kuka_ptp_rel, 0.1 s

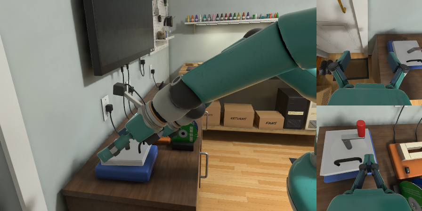R joints -8 46 99 58 -35 114, 694 -175 97, 78 -18 -60, -13 -98 12, 0. L joints -15 35 92 95 -22 76, 698 110 223, 79 -3 -61, -5 -100 -1, 96. Torso joints 504. Camera 479 544 490, 21 -92 -34, -98 -21 -4

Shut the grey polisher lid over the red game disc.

R: PTP_REL {A1 0.04, A2 0.19, A3 -0.13, A4 0.12, A5 0.12, A6 -0.07}
